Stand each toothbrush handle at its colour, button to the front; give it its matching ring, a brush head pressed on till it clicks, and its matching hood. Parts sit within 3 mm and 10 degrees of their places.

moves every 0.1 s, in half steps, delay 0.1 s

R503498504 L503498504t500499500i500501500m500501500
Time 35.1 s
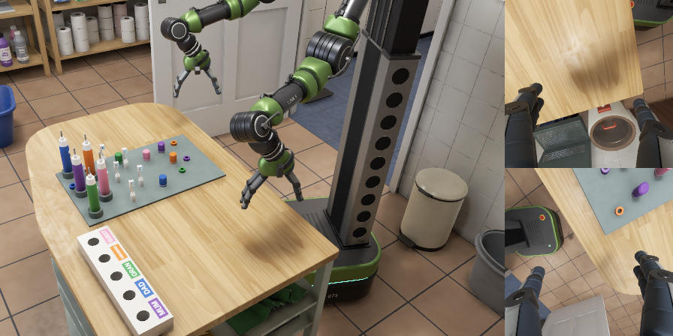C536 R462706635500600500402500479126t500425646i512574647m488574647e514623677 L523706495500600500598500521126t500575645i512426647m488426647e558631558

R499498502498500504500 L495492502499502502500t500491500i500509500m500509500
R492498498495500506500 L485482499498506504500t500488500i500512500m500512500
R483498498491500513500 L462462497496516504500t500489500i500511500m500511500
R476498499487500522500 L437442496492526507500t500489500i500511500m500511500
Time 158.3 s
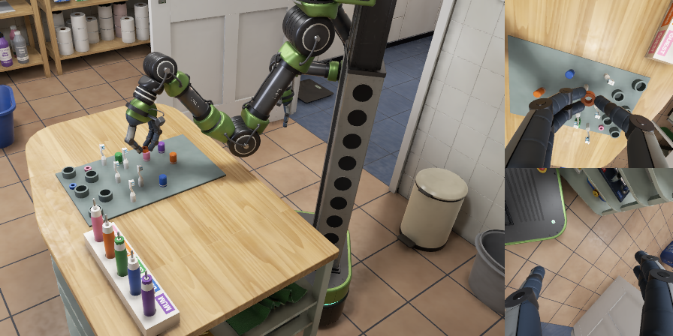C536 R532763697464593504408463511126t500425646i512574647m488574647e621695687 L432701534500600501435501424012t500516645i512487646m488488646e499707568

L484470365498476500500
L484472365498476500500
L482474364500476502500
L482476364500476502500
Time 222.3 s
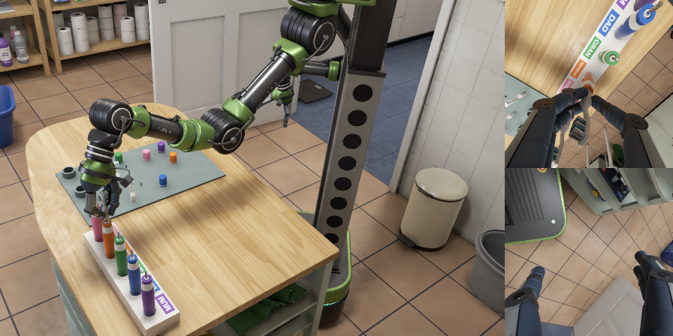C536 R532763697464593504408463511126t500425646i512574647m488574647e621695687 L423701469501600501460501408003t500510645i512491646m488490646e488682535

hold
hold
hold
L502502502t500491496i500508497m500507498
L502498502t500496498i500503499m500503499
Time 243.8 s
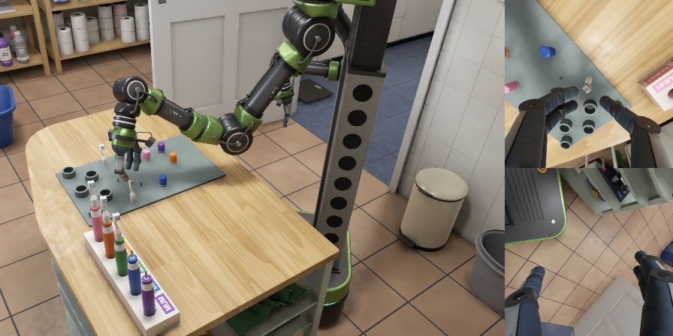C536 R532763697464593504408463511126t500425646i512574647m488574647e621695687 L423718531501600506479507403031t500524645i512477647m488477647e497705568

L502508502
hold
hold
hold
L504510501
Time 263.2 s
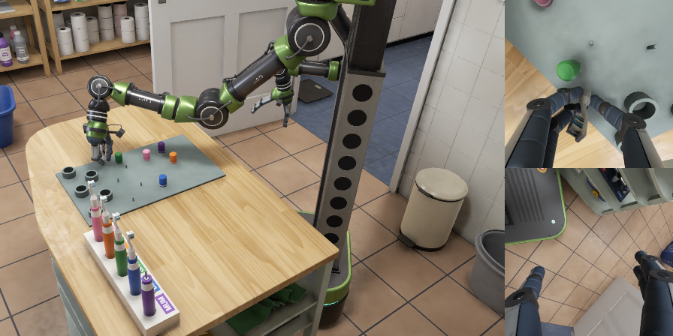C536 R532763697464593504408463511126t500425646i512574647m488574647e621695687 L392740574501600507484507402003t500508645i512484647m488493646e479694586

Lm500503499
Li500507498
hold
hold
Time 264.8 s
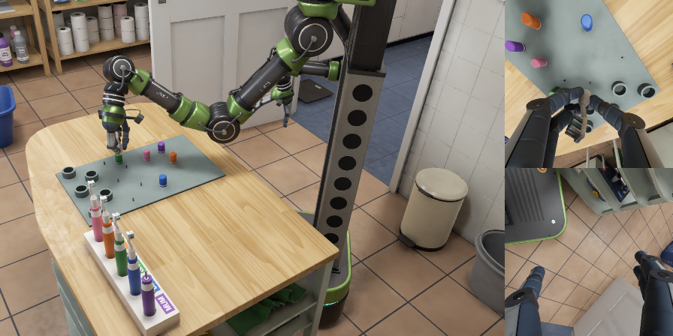C536 R532763697464593504408463511126t500425646i512574647m488574647e621695687 L415711548501600507484507402002t500507645i512484646m488493646e488701574

L579458389498504498500
L575460387t500494497i500509497
L574464383500504498500t500495498i500508497m500502499
L568464380500504498500
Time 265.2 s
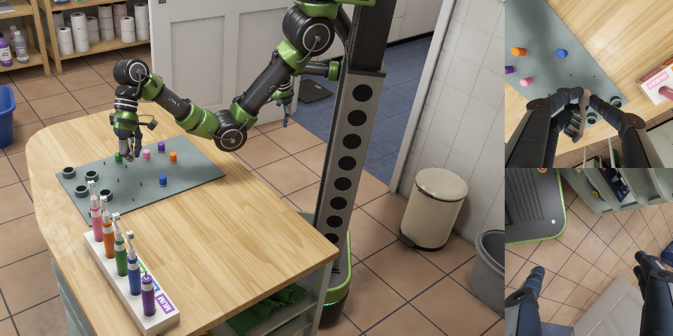C536 R532763697464593504408463511126t500425646i512574647m488574647e621695687 L429703526502600507481507402002t500507645i512484647m488493646e492702565

L567466378498506498500
L563468377
L559470375498506500500
L553470374498506500500
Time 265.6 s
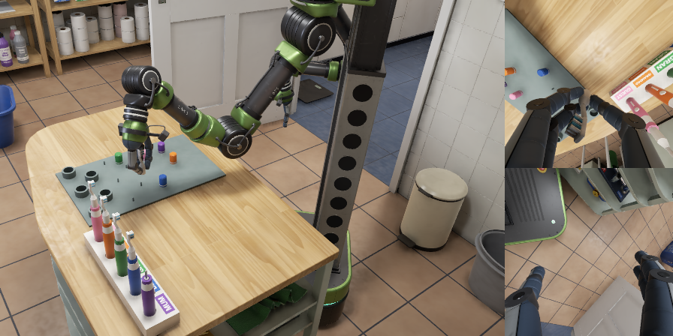C536 R532763697464593504408463511126t500425646i512574647m488574647e621695687 L438699507503600506479507403002t500508645i512484646m488493646e495700554

L549472371498506500500
L546474369498506498500
L544476369498506498500
L538478366498508498500
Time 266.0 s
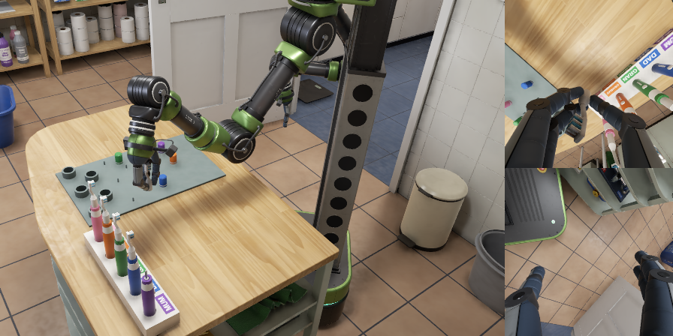C536 R532763697464593504408463511126t500425646i512574647m488574647e621695687 L446695485504600506475507403002t500508645i512484646m488493646e496695542

L534480365498508500500t500494497
L530482365498508500500
L526484364498508500500t500493497i500508497m500503499
L520486363498510500500i500509497m500504499
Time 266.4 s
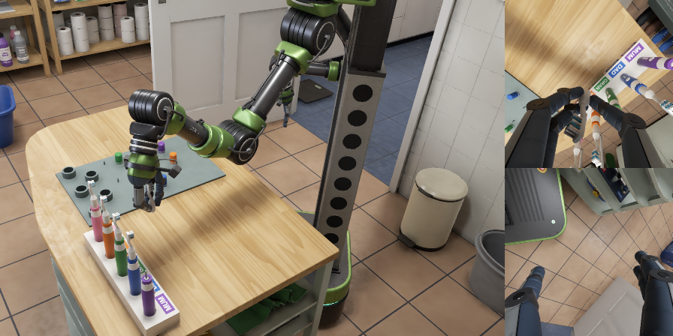C536 R532763697464593504408463511126t500425646i512574647m488574647e621695687 L451692459506600506470507405002t500507645i512484646m488493646e498686529

L516490363496510497500t500492497
L512494364496510497500i500510497
L509500372496508499500
L505506386498508500500
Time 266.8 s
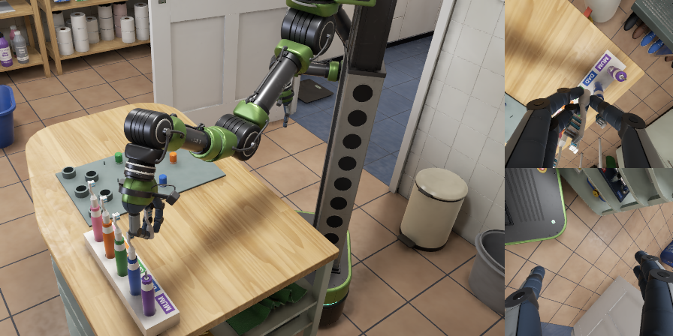C536 R532763697464593504408463511126t500425646i512574647m488574647e621695687 L453691439507600505466507406001t500507645i512484647m488493647e498672517

L503516414
L501522444498504500500
L500520472
L499514492
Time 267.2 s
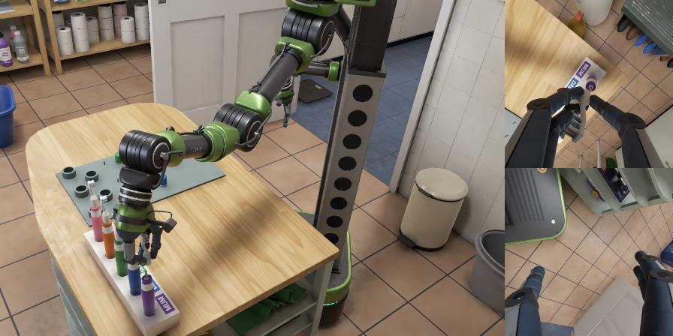C536 R532763697464593504408463511126t500425646i512574647m488574647e621695687 L454695426508600505463507407001t500507645i512485647m488493647e499662511

Lt500495498i500508497m500502499
hold
hold
L500498502
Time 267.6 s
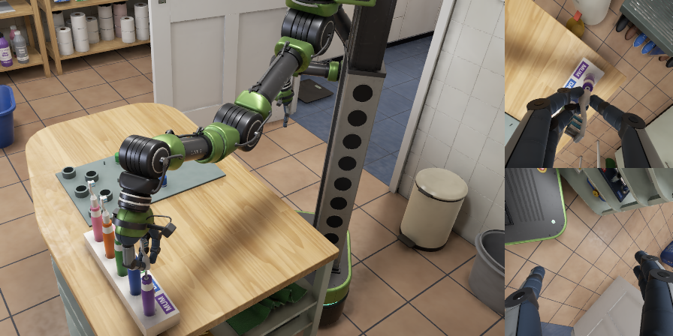C536 R532763697464593504408463511126t500425646i512574647m488574647e621695687 L453696426508600504463507407002t500508645i512485647m488493647e499663511

hold
hold
L502498502
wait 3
L503498504
hold
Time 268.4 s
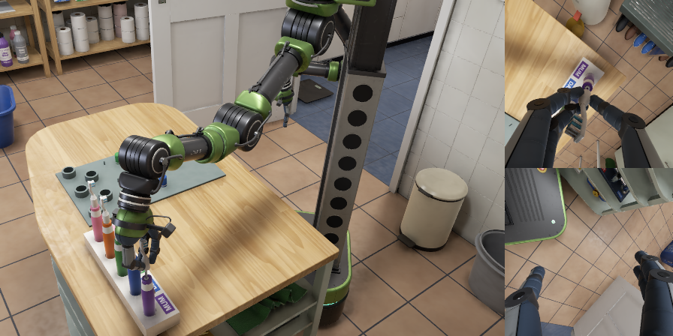C536 R532763697464593504408463511126t500425646i512574647m488574647e621695687 L453696426508600504463507407002t500508645i512485647m488493647e499663511

hold
L502496502
hold
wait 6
L502498502502500502500t500492496i500510496m500503498
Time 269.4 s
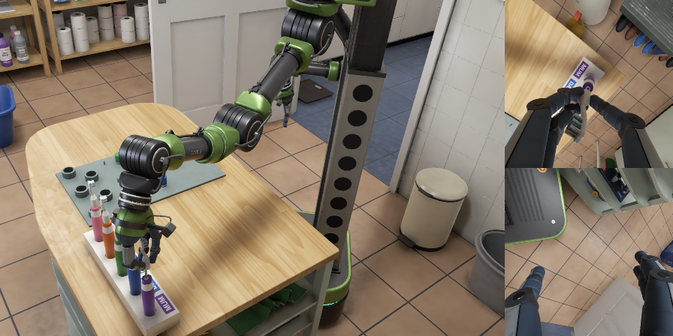C536 R532763697464593504408463511126t500425646i512574647m488574647e621695687 L453696426508600504463507407002t500508645i512485647m488493647e499663511

L500500500507498507500m500504498
L500502498509498511500
L500506498507498509500
L502508500
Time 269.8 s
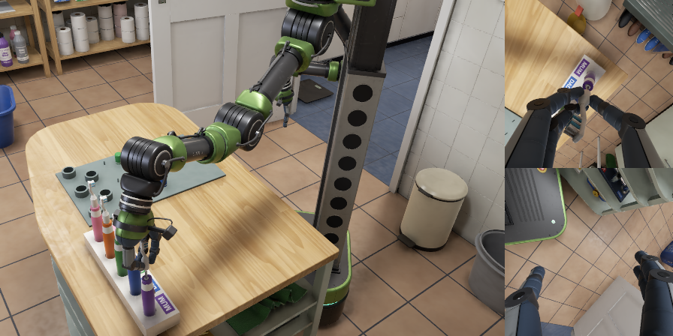C536 R532763697464593504408463511126t500425646i512574647m488574647e621695687 L453696426503600508463509407001t500507645i512485647m488493646e500662510

L502510502
L502512502
L502512502
L502512502498500502500
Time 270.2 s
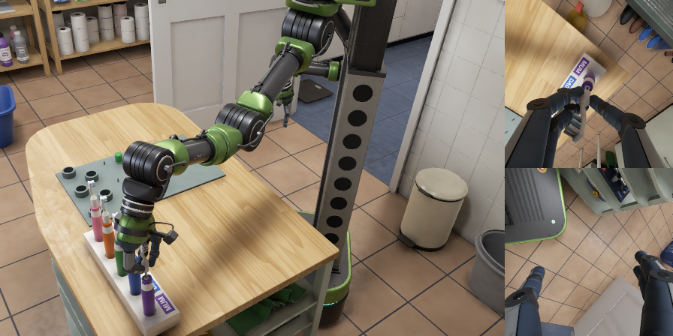C536 R532763697464593504408463511126t500425646i512574647m488574647e621695687 L453699426503600508464509407001t500507645i512485647m488493646e500662510

L503512504496500501500
L503512504494500503500
L503512504494500503500
L501514504t500492496i500511495
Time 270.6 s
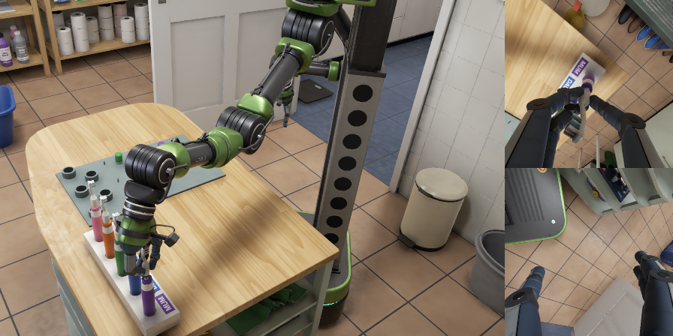C536 R532763697464593504408463511126t500425646i512574647m488574647e621695687 L453700426501600505463505407001t500507644i512485646m488493646e501666511

L501516504496500501500t500490496i500512495m500504499
L502518502t500489495i500513495m500505498
Li500514495m500506498
hold
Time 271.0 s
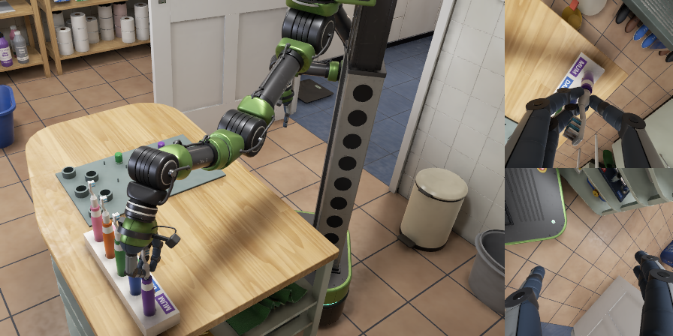C536 R532763697464593504408463511126t500425646i512574647m488574647e621695687 L453702426500600503463503407000t500506644i512485646m488494646e502668512

Lm500505498
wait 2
L502502502t500494497i500508497m500502499
L502498502t500499500i500501500m500501500
L501502504t500501500i500499500m500499500
L503508504498500500500t500502500i500498500m500497500
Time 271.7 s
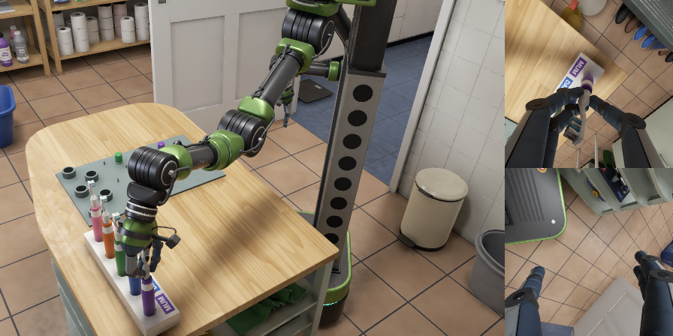C536 R532763697464593504408463511126t500425646i512574647m488574647e621695687 L453702426500600504463503407003t500508645i512483646m488493646e502668512

L503518506496500499500t500503500i500497500m500496500
L505526507496500501500t500510500i500493500m500489500
L505530505496500501500t500521500i500483500m500478500
L505530505496500501500t500517500i500487500m500483500
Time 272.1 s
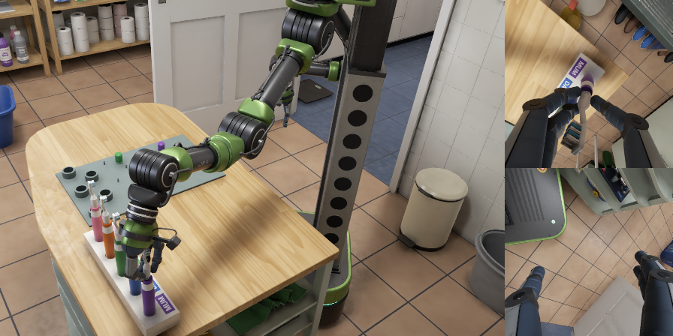C536 R532763697464593504408463511126t500425646i512574647m488574647e621696687 L453706427500600502463502407023t500519645i512475646m488482646e502672514

L504526503t500510500i500494500
L504524503i500502500m500497500
L502520502i500504500
L502518502
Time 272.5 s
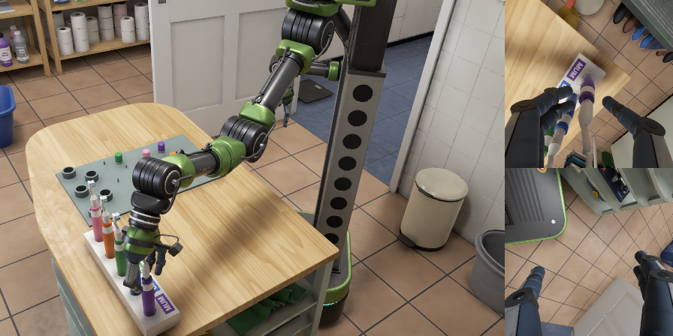C536 R532763697464593504408463511126t500425646i512574647m488574647e621695687 L454710427500600500463500407040t500528645i512470646m488472646e503675515

L502518502
L502522502
L502526502
L502532502
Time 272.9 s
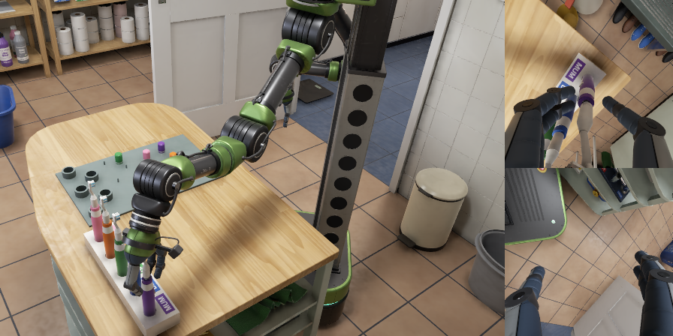C536 R532763697464593504408463511126t500425646i512574647m488574647e621695687 L454711427499600500463499407039t500528645i512472646m488472646e503675515

L501536504
L501540504
L501532504
hold
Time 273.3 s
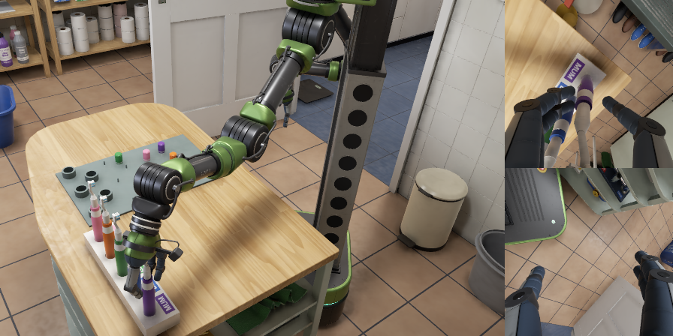C536 R532763697464593504408463511126t500425646i512574647m488574647e621695687 L454713426499600499463499407039t500528645i512472646m488472646e503675516

hold
hold
hold
L502502502i500501500
L502472502t500496499i500504499m500504499
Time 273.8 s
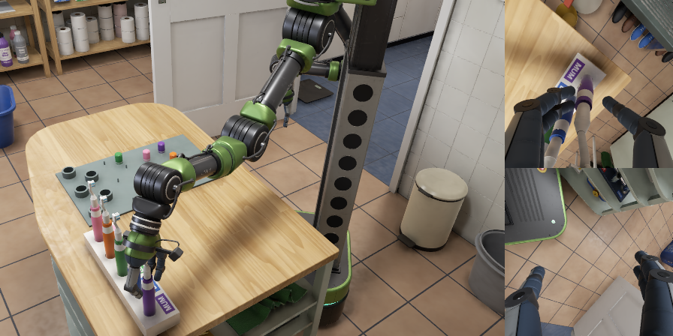C536 R532763697464593504408463511126t500425646i512574647m488574647e621695687 L454713427499600500463499407039t500528645i512472646m488472646e503675516

L502450502497500504500t500499500i500501500m500501500
L502430502492500513500t500495499i500504499m500504499
L503416508487500524500t500500501i500500501m500500501
L502404516483500534500t500495499i500504499m500504499
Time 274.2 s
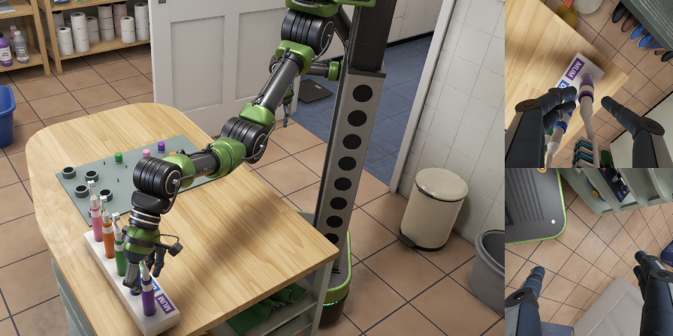C536 R532763697464593504408463511126t500425646i512574647m488574647e621696687 L453704427494600497464495407033t500525644i512475646m488475646e505677516

L497392526481502538500t500502501i500499501m500499501
L487384539483504536500
L476386559484506530500
L465394578487508524500
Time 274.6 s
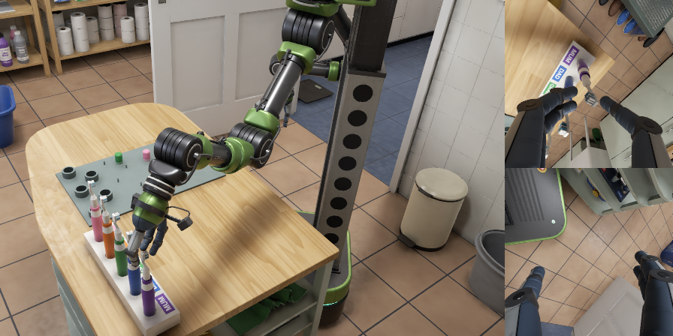C536 R532763697464593504408463511126t500425646i512574647m488574647e621695687 L451685432473595486465477409035t500526645i512475647m488475647e508682519

L457412597489510519500
L453432611490510513500
L452452621493512507500
L451470627494512503500
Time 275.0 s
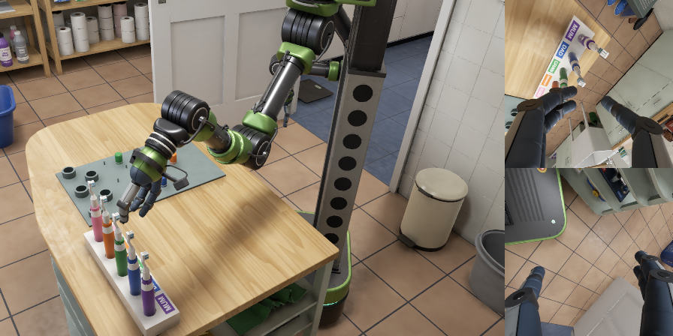C536 R532763697464593504408463511126t500425646i512574647m488574647e621695687 L443673449464592482462468413035t500527645i512475647m488475647e504687526

L452484631496512501500
L454496633496512499500
L458504636499512496500
L462512634499512494500
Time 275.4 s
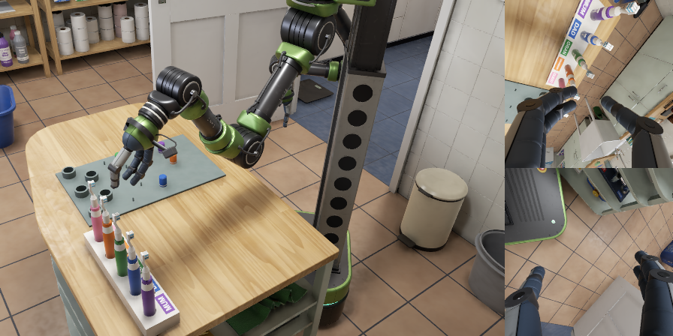C536 R532763697464593504408463511126t500425646i512574647m488574647e621695687 L435671471463591482457466417035t500527645i512475647m488475647e500693536

L466518635499512494500
L470526635499514494500
L472530635499514492500
L476534634499512492500
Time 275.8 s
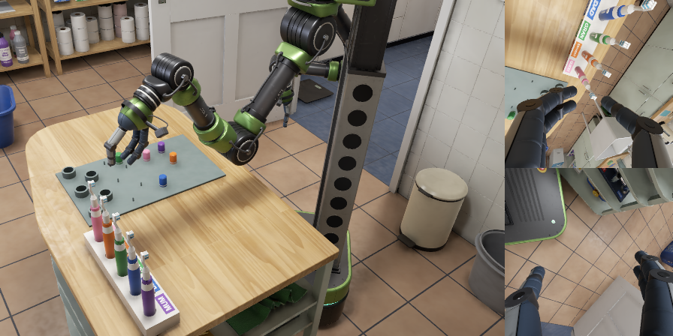C536 R532763697464593504408463511126t500425646i512574647m488574647e621695687 L430674491465592483450466420035t500527645i512475647m488475647e498699548

L480538635499512490500
L484542633501512490500
L488544634501512490500
L493546632501512490500
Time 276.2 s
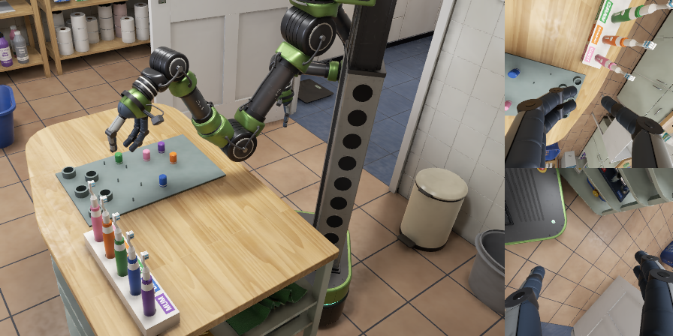C536 R532763697464593504408463511126t500425646i512574647m488574647e621695687 L426681513469594485443469424035t500527645i512475647m488475647e498705561

L495548630501512490500
L499552629502512488500
L501554629504512488500
L505556628504512488500
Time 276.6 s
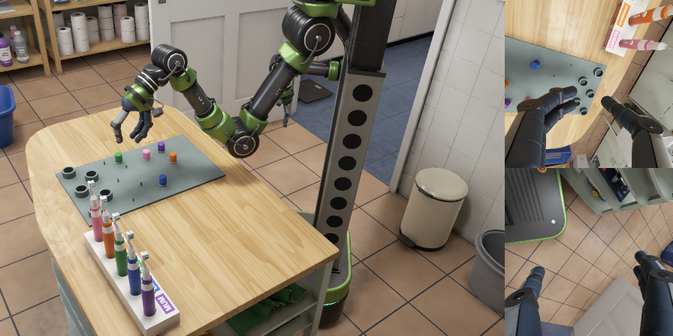C536 R532763697464593504408463511126t500425646i512574647m488574647e621695687 L425691538475596488435474428035t500527645i512475647m488475647e503709573

L508558626504512488500
L510558624504512488500
L514562625504512486500
L516564623506512487500
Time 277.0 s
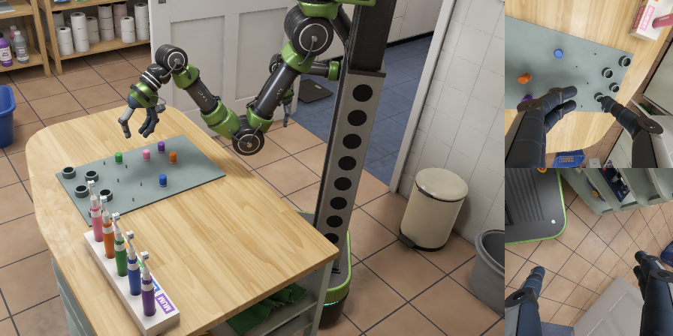C536 R532763697464593504408463511126t500425646i512574647m488574647e621695687 L426700557480597491430479432035t500527645i512475647m488475647e509713582

L518566621506512485500
L521568618506512485500
L523570618506510483500
L523572614508510483500
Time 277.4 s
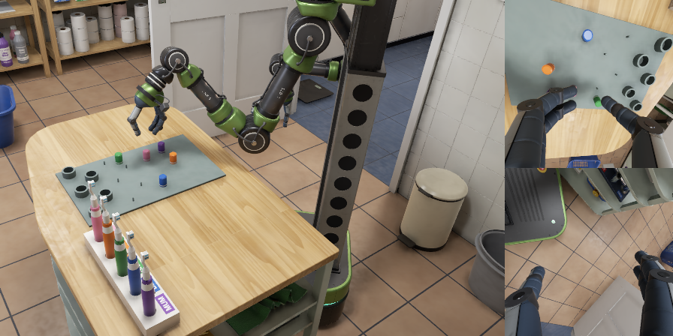C536 R532763697464593504408463511126t500425646i512574647m488574647e621695687 L430713580489599495423488437035t500527645i512475647m488475647e515715588

L523570604511510481500
L523568588511508481500
L516556563510506483500
L511544538508504485500
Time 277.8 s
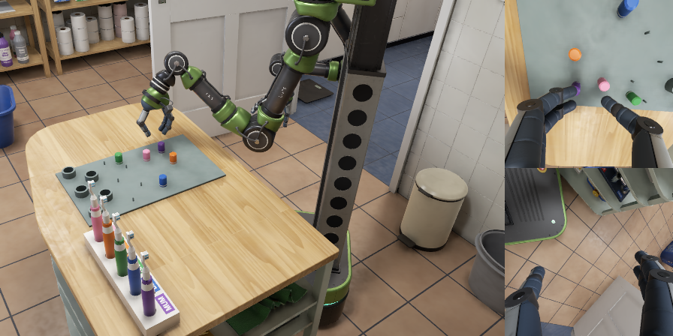C536 R532763697464593504408463511126t500425646i512574647m488574647e621695687 L433723594498600500420498440035t500527645i512475647m488475647e518716591

L506528519
L503518506
L502508502502500498500
hold
